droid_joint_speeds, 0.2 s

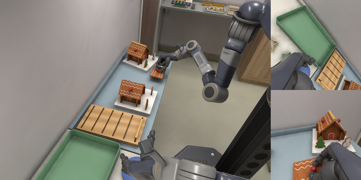R joints -56 26 118 117 20 -79 -12, 409 -343 56, 42 42 -81, 70 -71 -1, 6, tips 15 30 124, 16 58 126, 6 44 66, -9 41 59, -21 41 53. L joints 85 72 -78 91 105 -69 68, 490 315 225, 13 -92 -37, -66 -36 66, 96, tips 15 12 123, 21 -106 124, 4 -106 125, -13 -107 122, -28 -104 102. Torso joints 575. Base. Camera 492 633 722, 4 -75 -66, -99 -10 5

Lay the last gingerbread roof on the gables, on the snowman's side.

[0.01, 0.18, -0.15, 0.14, -0.39, 0.00, 0.38, 1.00, 0.000, 0.000, 0.000, 0.000, 0.000, 0.000, 0.000, 0.000, 0.000, 0.000, 0.000, 0.000, 0.000, 0.000, 0.000, 0.00, 0.00, 0.00, 0.00, 0.00, 0.00, 0.00, 0.00, 0.000, 0.000, 0.000, 0.000, 0.000, 0.000, 0.000, 0.000, 0.000, 0.000, 0.000, 0.000, 0.000, 0.000, 0.000, 0.000, 0.000, 0.000, 0.00]
